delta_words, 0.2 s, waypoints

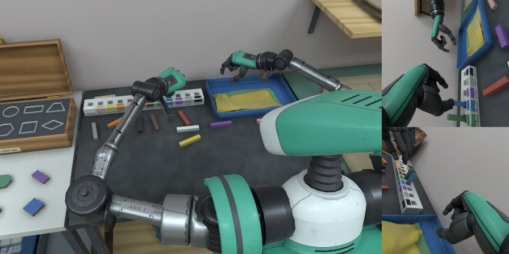R 145 689 949, -41 88 24, -77 -48 43, 17, tips 15 24 124, 15 69 126, 6 43 74, -10 40 66, -21 39 59. L -52 671 836, -11 78 62, -79 30 -52, 14, tips 15 -26 125, 16 -67 125, 7 -44 74, -10 -40 66, -21 -39 59. Base. Camera 1593, 1 72 70, 100 -1 0

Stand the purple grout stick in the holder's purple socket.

R right 0t501501499i500500500m500500500r501500500l500500500 L right 14 up 2 near 6 tipnear 4 ccw 5 tipright 6 open 1t500500499i500500500m500500500r500500500l500500500 B500500500
